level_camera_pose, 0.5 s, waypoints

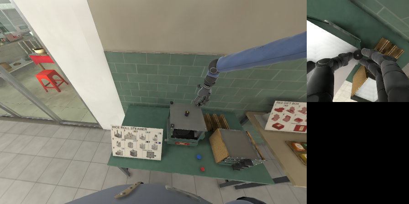R 403 658 621, -1 100 -1, 93 1 36, 19, tips 0 -25 176, 15 19 178, -15 15 178. Base. Camera 975, 0 72 70, 100 0 0
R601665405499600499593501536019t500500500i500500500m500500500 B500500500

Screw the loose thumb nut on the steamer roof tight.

R601665406499600500599501490001t500524490i500480492m500481491
